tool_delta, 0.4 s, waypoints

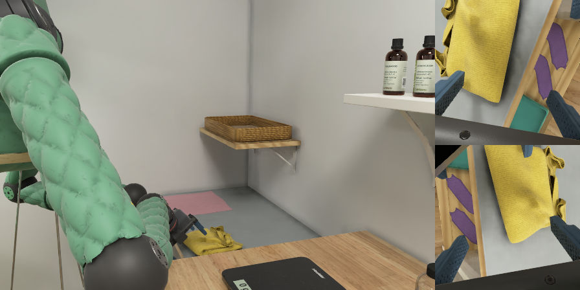R -85 520 1106, 44 74 50, 68 -64 35, 108. L -129 547 1201, 66 74 7, -68 64 -35, 109. Base. Camera 1360, 0 18 98, 100 0 0

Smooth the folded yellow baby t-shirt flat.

R496484524500500500500 L498506507499500499500 B500500500
